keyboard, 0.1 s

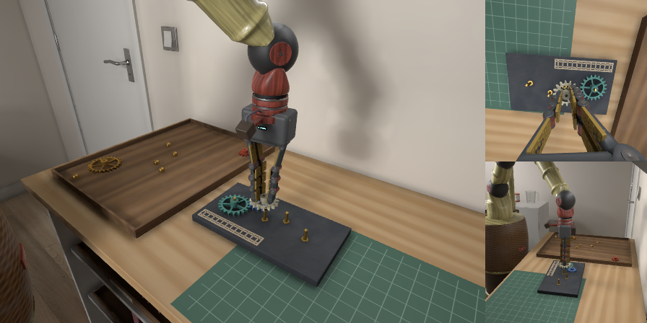R 47 350 515, -1 100 0, -86 -1 50, 16. Camera 1277, 0 48 88, 100 0 0

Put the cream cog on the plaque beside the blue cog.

> d1 f3 s1 x16
